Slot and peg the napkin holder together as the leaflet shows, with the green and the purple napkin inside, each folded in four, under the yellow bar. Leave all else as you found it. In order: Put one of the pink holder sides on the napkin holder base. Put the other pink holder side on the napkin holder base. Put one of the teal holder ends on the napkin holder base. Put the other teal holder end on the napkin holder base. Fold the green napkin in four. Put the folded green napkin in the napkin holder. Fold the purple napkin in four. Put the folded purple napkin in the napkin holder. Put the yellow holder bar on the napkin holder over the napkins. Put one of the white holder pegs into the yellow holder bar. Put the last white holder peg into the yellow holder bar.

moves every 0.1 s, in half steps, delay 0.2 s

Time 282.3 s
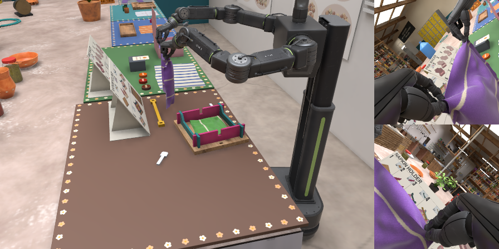C531 R460630680472595483419467451000t515533605i522540605m505539605r491536547l482535543e562604722 L473630624475594521573533440000t516460603i520449605m505461605r492464547l482465543e548615545

R539568507506500490500e513514520 L539568509493500490500
R548580509507500487500e520514526 L546580510490502489500
R555586510509500486500 L556586512492502488500
R560586512509500486500 L560584512490500489500
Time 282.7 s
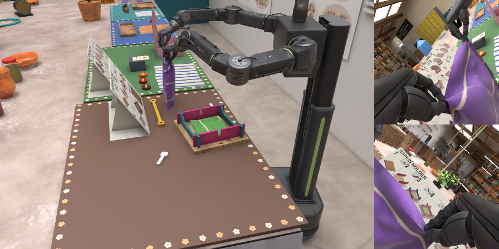C531 R465639681476596486418472451000t515533605i522540605m505539605r491536547l482535543e565606727 L477639625478596518574528439000t516460603i520449605m505461605r492464547l482465543e549619544

R565582512509500486500 L566582513489500488500
R570578513509500486500 L569578516489500488500e504526500
R573574514507500487500 L572574517491500487500e504524500
R575570515506500486500 L576570517492500488500e506528499
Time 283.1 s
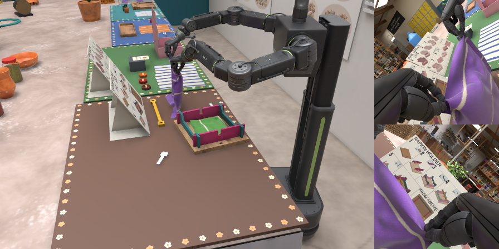C531 R473652683482598490416479450000t515533605i522540605m505539605r491536547l482535543e568608731 L486652627484598513576521438000t516460603i520449605m505461605r492464547l482465543e550623543

R578562516507500487500 L578564516492500488500e505526502
R580556515507500487500 L579558518493500490500
R580552515506500490500 L579552518493500490500
R580550515506500490500e535504529 L582550518493502490500
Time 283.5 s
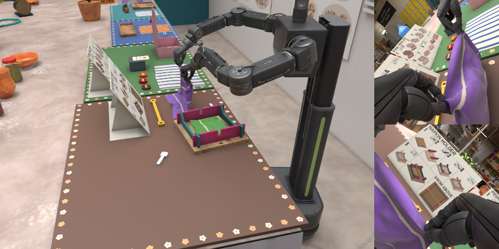C531 R486665686489599494415488449000t515533605i522540605m505539605r491536547l482535543e575610737 L499665630491599507577512437000t516460603i520449605m505461605r492464547l482465543e551628542

R583548516506500490500 L582548518493502490500
R580546515503500489500 L581546517494500492500
R572540512504500491500 L571540515494500492500
R559534510503500492500 L560534512
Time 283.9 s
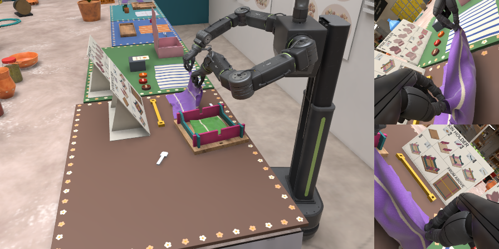C531 R500674690495600498414495449000t515534605i522540605m505539605r491536547l482535543e582611742 L513674633496600503577505436000t516460603i520449604m505461605r492464547l482465543e552633543

R539520505 L538520507
L519510501499500498500
L506502499499500498500
R502500499502500499500
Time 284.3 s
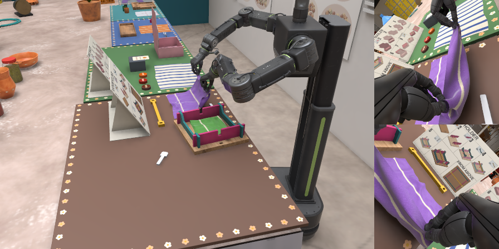C531 R511681692499600500414499449000t515534605i522540605m505539605r491536547l482535543e588613746 L523681635499600500577501436000t516460603i520449604m505461605r492464547l482465543e553637545

hold
R502498499
hold
R498498496 L498498496
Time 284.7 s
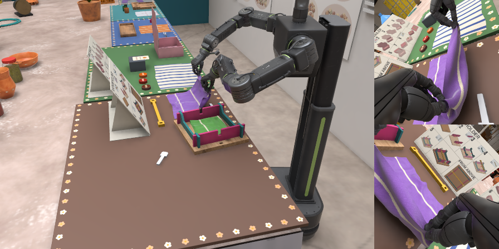C531 R512681692500600500414500449000t515534605i522540605m505539605r491536547l482535543e589613746 L524681635500600500577500436000t516460603i520449604m505461605r492464547l482465543e553637545

R478504491499500503500 L478504491501498502500
R454510486497500504500 L453510484504496503500e501496493
R430516478497498506500 L429516476505494506500e503496492
R416518474497498506500 L415520472506492508500
R414520473497500508500 L414522473506492508500
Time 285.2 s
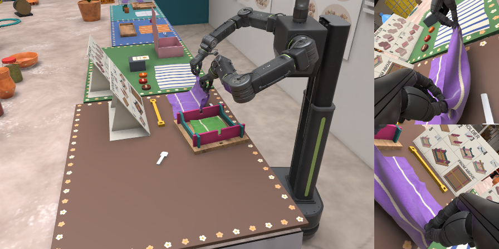C531 R508682691499600500414499449000t515534605i522540605m505539605r491536547l482535543e586614744 L521682635500600500578500437000t516460603i520449604m505461605r492464547l482465543e553637545

R420524476497500508500 L420526476504492507500
R429528481497500508500 L429530481503494505500
R435534484e451528449 L437534483503496505500
R438536485498502505500e454530447 L440536484503496505500
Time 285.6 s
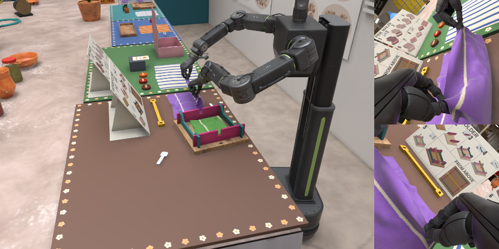C531 R492687687496600497414495449000t515534605i522540605m505539605r491536547l482535543e572618735 L504687630496600503581505441000t516460603i520449604m505461605r492464547l482465543e553638545

R441536486498502505500e455536444 L442538483503496505500
R441536486498500505500 L442538483503494505500
R441536486498500505500 L443538485
R441538486499500507500 L443538485503494505500
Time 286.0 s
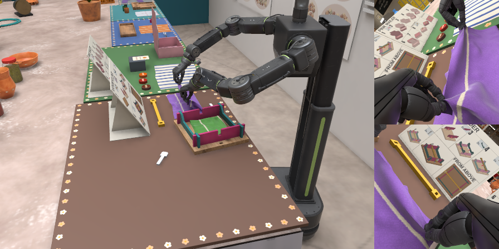C531 R482692684494600496414493449000t515534605i522540605m505539605r491536547l482535543e567622728 L494692628494600505582508443000t516460603i520449604m505461605r492464547l482465543e553639547

R443538487 L445538486
R456538489 L458540488502496504500
R473538491 L471538492
R496536497 L495534498
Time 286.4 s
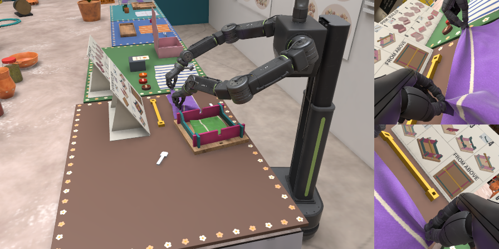C531 R471699682491599495415490449000t515534605i522540605m505539605r491536547l482535543e561631717 L484699625492599506583510445000t516460603i520449604m505461605r492464547l482465543e552642552

R513528500500500500500m498490494 L513528502498498501500m499509494
R517516502t500517493i496495498m499496497r500500501l500500501 L517518502t499491495i499504498m500503496r500500501l500500501
Rt498501498i498506501m500509500r500498505l501498504 Lt497506500i500498500m500491499r500501503l501501505
Rt498489499i499515501m500518500l500499505 Lt497517501i500494501m500483500r500502507l500501504
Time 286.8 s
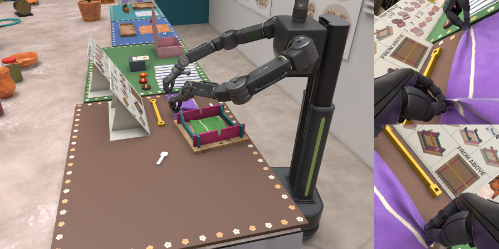C531 R468706681491599494415490449000t515533605i522540605m506539605r491536547l482535543e559637710 L481706625491599506584510446000t516460603i520449604m505461605r492464547l482465543e553645555

Rt498486499i500517500m500519500r500498506l501498506 Lt496521502i500494501m500482501r500501505l500501506
R504498498i500515499m500513500 Lt497518502m500486501
Rt500494500i499507499m500505500r500500503 Lt499507500m500495500r500500502l501501502
Ri499501500m500500501l500500501 Lt500501500
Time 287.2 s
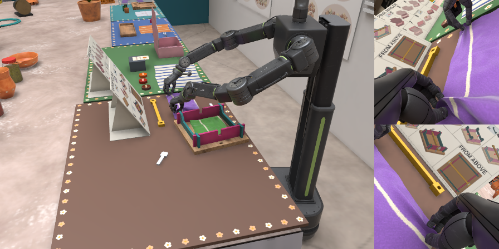C531 R469707682491599494415490449014t513526604i521551606m505554605r492534552l482533548e559637710 L482707625491599505584510447015t514473604i520444605m505446605r492466552l482466547e553645555

R504492498 L504494498m500501500r500500502
R504470498t500501500m500499500 L504470498e490480494
R504442498 L504440498t500503500i500497500m500497500r500500501
R511414499e501438540 L507412492500502500500t500509500i500491500m500491500
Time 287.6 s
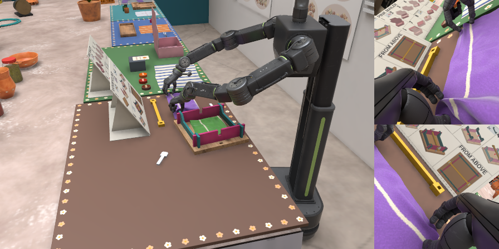C531 R469707682491599494415490449025t513520604i520558606m505558606r492534555l482533550e559637711 L482707625491599505584510447025t513480604i520442605m505441605r492466554l482467550e553645555

R524398499500496500500t500497500i500503500m500503500 L519400484502504499500t500512500i500488500m500488500
R552398496500492500500t500491500i500509500m500509500 L536400461502512499500
R578404493498486501500t500487500i500513500m500513500 L555406440503518501500
R601414490496480502500m500510500 L569414424503522501500
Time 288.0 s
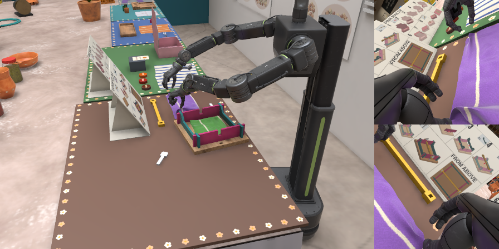C531 R470695681491599495415489448025t513521604i520558606m505558605r492534555l482533550e560628718 L483694624491599506583511446040t513487604i520434605m505434605r492466555l482467550e552639550

R612420489496478502500 L576422416503524501500
R617424491496476502500e572458573 L578424412503526501500
R617426491496476502500 L580428411503528501500
R619426490496476500500 L580428411504528503500
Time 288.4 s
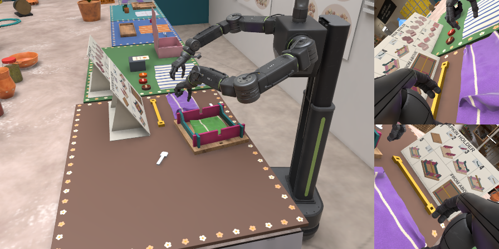C531 R485679680490599493421487440049t512509604i520570606m505570605r492534555l482533550e570617732 L493679613490599508577513437049t513492604i520430605m505429605r492466555l482467550e557631532

R618426488496476500500 L580428411504528503500
R616428489496476500500 L580428411503526501500
R611430492496478502500 L577430415503526501500
R596442493498480501500 L566440427503522501500
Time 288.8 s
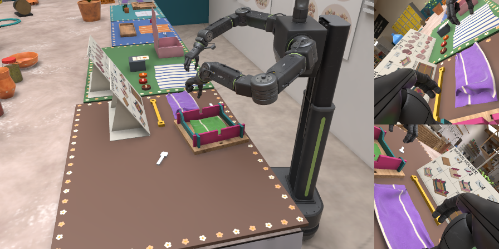C531 R505666679489599490430485430051t513508604i520571606m505571605r492534555l482533550e584611744 L506666597490599511565515426049t513492604i520430605m505429605r492466555l482467550e571624515

R574454495497484499500 L549454443502518499500
R545472495499490498500 L530472466502512499500
hold
L504496495
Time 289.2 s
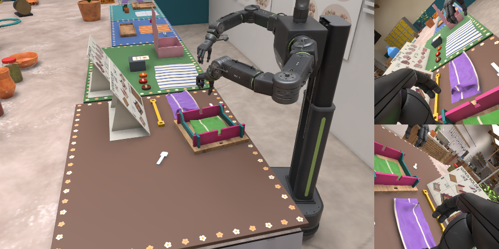C531 R522656677488599487438483423051t512508604i520571606m505571605r492534555l482533550e596610750 L518656584490598514555517418049t513492604i520430605m505429605r492466555l482467550e585618504

hold
R503498501 L502498499
B500499501
B502494510
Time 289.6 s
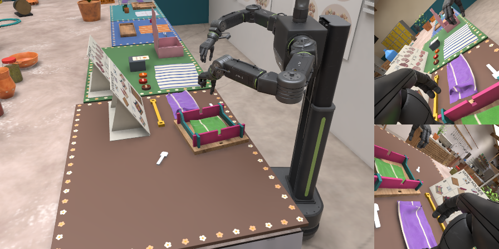C531 R524654677490599487440483422051t512508604i520571606m505571605r492534555l482533550e598610750 L519654582491598515552517417049t513492604i520430605m505429605r492466555l482467550e587617503

B504485527
B507474544
B510467556
B511464561
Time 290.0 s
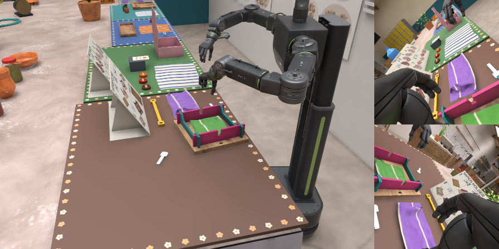C531 R521654674490599487444483419051t512508604i520571606m505571605r492534555l482533550e587610753 L521654579490598515557518420049t513492604i520430605m505429605r492466555l482467550e594617506

B510465559
B508471550
B506480535
B503491517
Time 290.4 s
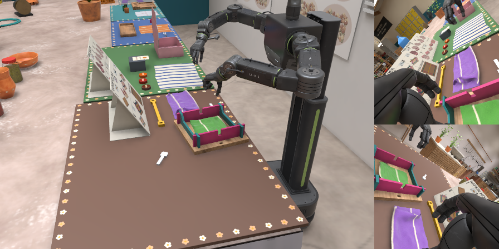C531 R509654670493599485459483410051t512508604i520571606m505571605r492534555l482533550e562610757 L526654576488599512570517431049t513492604i520430605m505429605r492466555l482467550e611617514

hold
hold
hold
hold
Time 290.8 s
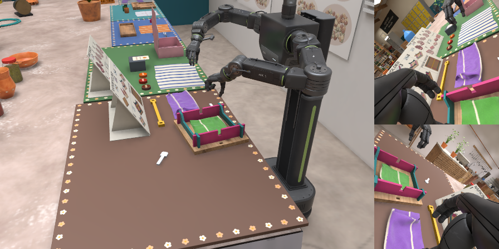C531 R506654666494599485463483409051t512508604i520571606m505571605r492534555l482533550e558610757 L527654574487598512573517434049t513492604i520430605m505429605r492466555l482467550e614617516

hold
R486518494502492499500 L491510527499504498500
R471536483504484500500 L484522551497510499500
R450560474509476500500 L473536582496514497500
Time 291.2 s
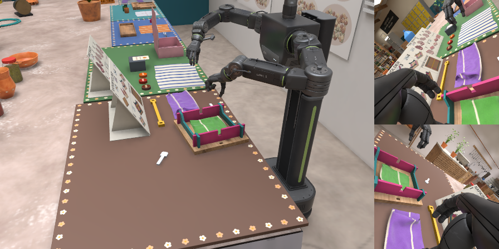C531 R506654667494599484463483409051t512508604i520571606m505571605r492534555l482533550e557610756 L527654574487598512573517434049t513492604i520430605m505429605r492466555l482467550e613617516

R436574468511470499500 L465544602494518497500
R430584464511466499500 L461550615494520497500
R429586463511464499500 L462550619494520497500e391530554
R429588463512462501500 L462550619495520498500e392528565
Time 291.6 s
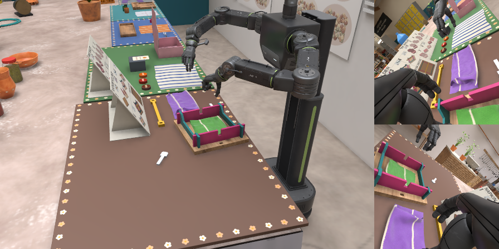C531 R499663663496599488475487404051t512508604i520571606m505571605r492534555l482533550e549612749 L523659586490599511568515428049t513492604i520430605m505429605r492466555l482467550e602621519

R429586463512464501500 L462550619495520498500e395528575
R433588463512466501500 L462552619495520498500e401532583
R437588465510468502500 L462552619495520498500e406530592
R452584473508474503500 L462552619495520498500
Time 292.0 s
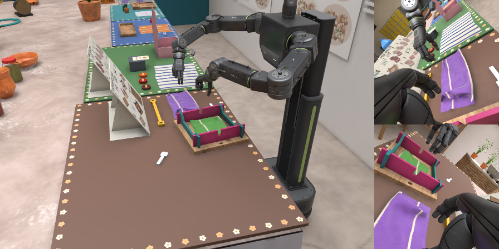C531 R486678657500600494497494400051t512508604i520571606m505571605r492534555l482533550e537620733 L516669606494599508559510420049t513492604i520430605m505429605r492466555l482467550e583626530

R469576480505482502500 L461550620495520498500
R486566489 L462550619494520497500
R495556496 L462550619495520498500
R500536500 L462552617495520498500
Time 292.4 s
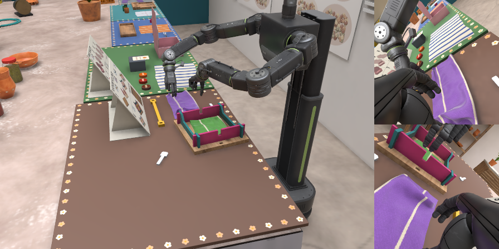C531 R476693652501600499514499401051t512508604i520571606m505571605r492534555l482533550e530629713 L509678627497600505549506413049t513492604i520430605m505429605r492466555l482467550e568631546

L463556611495520498500
L470558594495516498500
L479564572497512499500
L488564542e497524572
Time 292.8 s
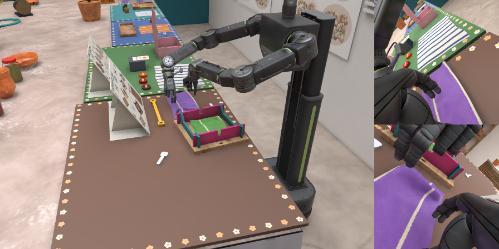C531 R475701651501600499515499401051t512508604i520571606m505571605r492534555l482533550e530634708 L502687647500600501537501407049t513492604i520430605m505429605r492466555l482467550e557636569

L496560518
L499540503
L501520497499500503500
hold
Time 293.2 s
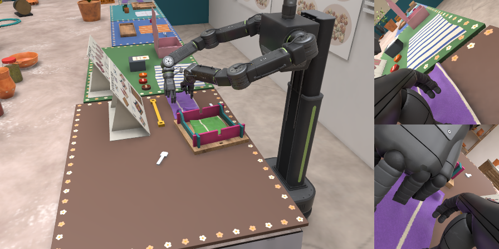C531 R475701651500600499515499401051t512508604i520571606m505571605r492534555l482533550e530634708 L499699657501600500532500405049t513492604i520430605m505429605r492466555l482467550e556640583

R504498500
hold
hold
hold
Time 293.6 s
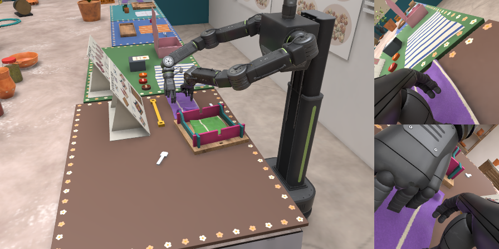C531 R475701651500600499515499401051t512508604i520571606m505571605r492534555l482533550e530634708 L498701657500600499532499405049t513492604i520430605m505429605r492466555l482467550e556641584

hold
L504496498
L503496496
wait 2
L504498498
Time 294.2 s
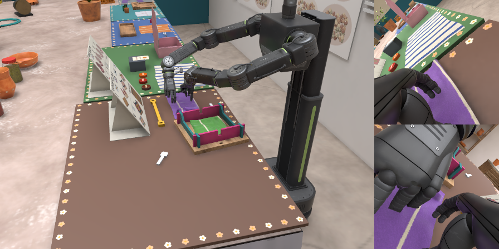C531 R475701651500600499515499401051t512508604i520571606m505571605r492534555l482533550e530634708 L498701657500600499532499405049t513492604i520430605m505429605r492466555l482467550e556641584

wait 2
R504516498 L504516498
R504532498 L504532498
R504540498 L504540498
R503536501 L504536500
R504522500 L504522500
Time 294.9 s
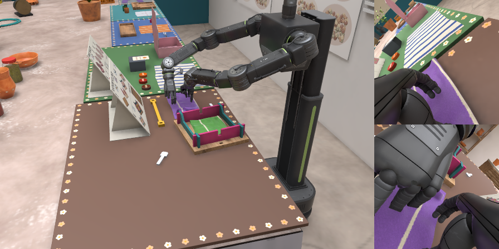C531 R475704651500600499515499401051t512508604i520571606m505571605r492534555l482533550e531635707 L498704656500600499532499405049t513492604i520430605m505429605r492466555l482467550e557643585

R504510500
hold
hold
hold
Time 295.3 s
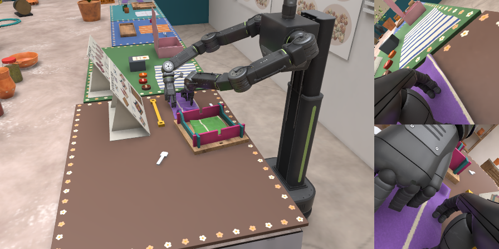C531 R475708651500600499515499401051t512508604i520571606m505571605r492534555l482533550e531638704 L499708657500600500532500405049t513492604i520430605m505429605r492466555l482467550e558645587

Lm500500501
Rt501501501
Li500499500
Rm500500501
hold
Ri500499500m500499500 L502502499
Rt501508499i500496499m500496499r500500499l500500499 L501504497502500499500
Rt501515498i500493499m500493498r500500497l501500498
R504504500t501518497i500492499m500491498 Lt500499500i500501500m501501500
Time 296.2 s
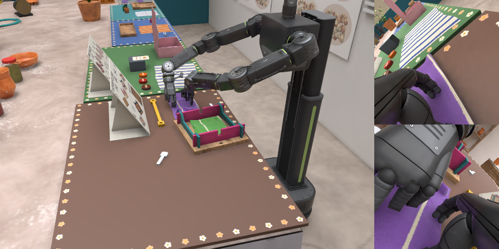C531 R475708651500600499515499401050t512508605i520570606m505570605r492534555l482533550e531638704 L499708657500600500532500405050t513492604i520429605m505430605r492466555l482467550e558645587

Rt501521496i499489499m500489498l501500498 Lt500494500i500505500m500505500
Rt501518496i499488499m500489499r500500498l500500498 L504504498
Rt501513497i499488499m500491499r500500498l500500498 Li500505500m500505500
Rt501509497i500490498m500492499r500500498l500500498 Lt500495500i500505500m500505500
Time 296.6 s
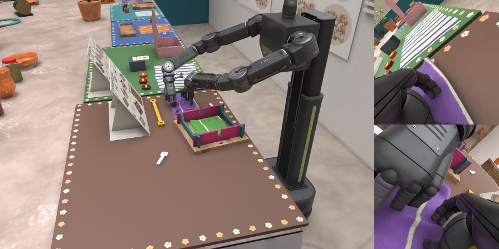C531 R476709651500600499515499401020t513528602i519561604m505559603r492534553l483533548e531638704 L499708657500600501532501405046t513491604i520431605m505431605r492466555l482467550e558645587

Rt501508498i500492499m500492499r500500498l500500498 Li500505500m500505500
R502502499500500500500i500492498r500500498 Lt500495500i500505500m500505500
R502504499t500510497i499492499m499492498r500500498l500501498 Li500505500m500505500
Rt500509497i499493499m499493498r500501498 Lt500495500i500505500m500504500
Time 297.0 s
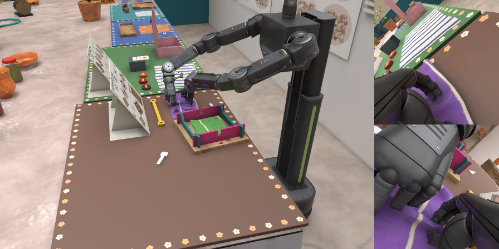C531 R476709651500600499515499401007t514534601i519553604m505553603r492534550l482533546e531638704 L499708657500600501532501405039t512488604i520435605m505436605r492466555l482467550e558645587

Li500505500m500504500
Rt501511496i499492498m500493498l500501499 Lt501495500i500506500m500505500
Rm500493497r500501499 Lt501495500i500506500
Rt501512495i499492497m500492497 L501506497t501495500i500506500m500505500
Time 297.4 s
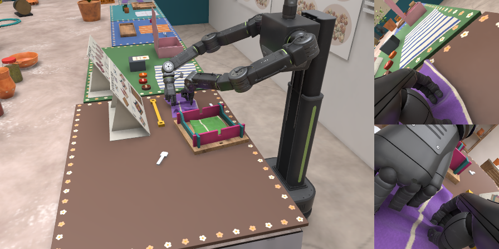C531 R476709651500600499515499401000t514536601i519549604m505548603r492534548l482534544e531639703 L499708657500600501532501405031t512485604i520440606m505442605r492466555l482467550e558645587

R503504501t501513495i499491497l500501499 Lt500495500i500507500m500505500
Rm500492497r499501499 L501506497t500495500i500507499m500505500
L501504497t500494500i500508499m500505500
R503504501m499491496 Lt500494500i500502499m500505500
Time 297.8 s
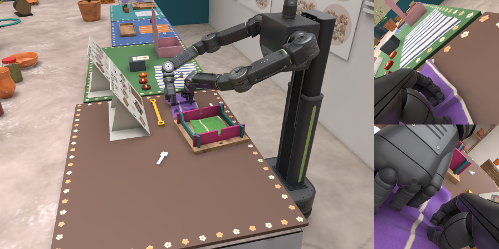C531 R476709651500600499515499401000t514536602i519548604m505548604r492535547l482535543e531639703 L499708657500600501532501405023t513481605i520444606m505447605r492466555l482467550e558645587

Rt500514494i499490497m499491496 Lt500494500m500505500
Lt500493499m500505500
Lt500492499m500505500
R503504501m500491496 Lt500492499m500505500
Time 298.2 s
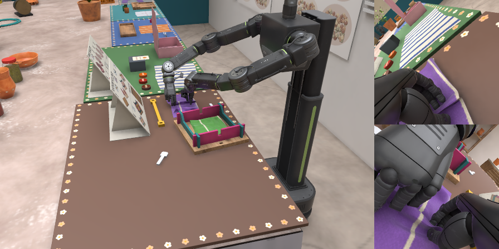C531 R475708651500600499515499401000t514536602i520548605m505547604r491536546l481535542e531638704 L499708656500600500532500405014t513478605i520448605m505454605r492466555l482467550e558645587

Ri498490496 Lm500505500
L502506499t500494500m500505500
Rt500515493 Lt500493499i499502500m500503499
Lt501484495i499507499m499507496r500500498l500499499
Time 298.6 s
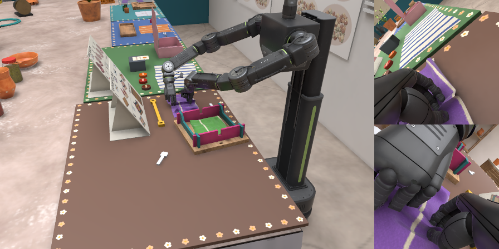C531 R475708651500600499515499401000t515535602i520548605m506547604r491536546l481535542e531638704 L499708657500600500532500405007t512473605i520448605m505459606r492466555l482467550e558645587

L502504499t503475490i498511497m498511493l500500498
L502504499t503474489i498510496m498512493r500500497
Lt503477490l501500498
Lr500500498l501499498
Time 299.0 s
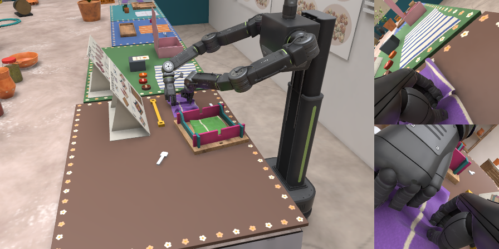C531 R475708651500600499515499401000t515535602i520548605m506547604r491536546l481535542e531638704 L499708657500600500532500405001t512470604i519454604m506459605r492466554l482467549e558645587

Li500504499r500500498
Lr500500498l500500498
Lr500500498l500500498
Lr500500498
Lr500500498l500499498
R505492502 L501492497r500499498
R507474501503498501500 L500474496498500501500
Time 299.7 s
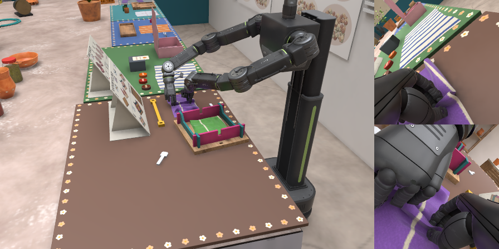C531 R475708651500600499515499401000t515535602i520548605m506547604r491536546l481535542e531638704 L499708657500600500532500405000t513468604i519456603m506459605r492466549l482467545e558645587

R509456500 L500456496m498513493l500499499
R509444500m499491495 L503444496i499505498r499499499
R506452499 L505452497
R504470498
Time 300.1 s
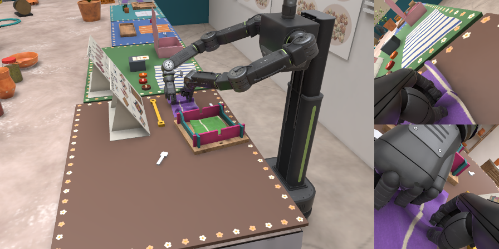C531 R476704651500600500515500401000t515535602i520548605m506547605r491536546l481535542e531635709 L498704656500600500532500405000t514468604i519456604m505459606r492465548l482465543e557643584

Lr500499500
hold
L502498499
R504498500
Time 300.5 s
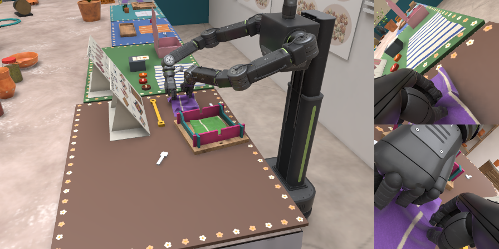C531 R476699651500600500515500401000t515535602i520548605m506547604r491536546l481535542e531633710 L498699656500600500532500405000t514468604i519456604m505460606r491464547l482465543e556641583

hold
hold
hold
hold
